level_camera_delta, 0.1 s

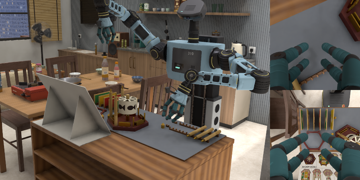R -157 171 1759, 12 98 13, 73 0 -69, 24, tips 19 -20 131, 19 20 131, -19 20 131, -19 -20 131. L 169 487 1357, -46 88 -12, -33 -4 94, 24, tips 19 20 131, 19 -20 131, -19 -20 131, -19 20 131. Base. Camera 590, 0 25 97, 100 -2 0

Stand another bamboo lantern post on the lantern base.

R500500500500500500500i500500500m500500500r500501500 L542514494506484483500t500499501i500500500m500500500r500500500 B500500500
